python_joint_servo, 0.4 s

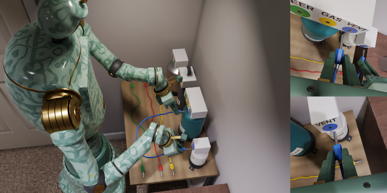R joints 10 23 -24 114 38 -94 -119, 467 -212 933, 56 3 -83, -3 -100 -6, 15. L joints 35 -6 -45 99 47 -115 -87, 468 -69 1030, 46 -27 -85, 0 -95 30, 15. Torso joints 441. Base. Camera 231 -726 1998, 9 61 -79, 99 -13 1
right.servo_j([0.182, 0.405, -0.412, 1.982, 0.663, -1.641, -2.072])
right.gripper.move(0.015)
left.servo_j([0.605, -0.099, -0.791, 1.728, 0.825, -2.009, -1.515])
left.gripper.move(0.015)
torso.move(0.441)
base.move(0.000, 0.000, 0.000)

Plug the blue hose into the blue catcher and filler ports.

right.servo_j([0.191, 0.399, -0.435, 1.972, 0.633, -1.625, -2.080])
right.gripper.move(0.000)
left.servo_j([0.614, -0.112, -0.812, 1.719, 0.802, -2.000, -1.510])
left.gripper.move(0.000)
